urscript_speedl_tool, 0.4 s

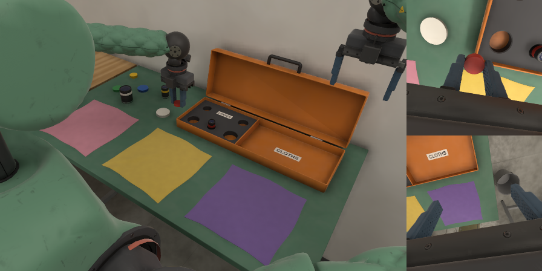R 373 374 652, 0 100 0, 82 0 -57, 110. L -82 618 958, 0 100 0, 82 1 -57, 30. Camera 714, 1 63 78, 100 -1 0

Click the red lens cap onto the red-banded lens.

speedl(in_tool([0.000, 0.001, 0.001, 0.00, 0.00, 0.00]), a=5) # right
rq_move(0) # right
speedl(in_tool([0.043, 0.204, -0.001, -0.01, 0.01, 0.00]), a=5) # left
rq_move(201) # left
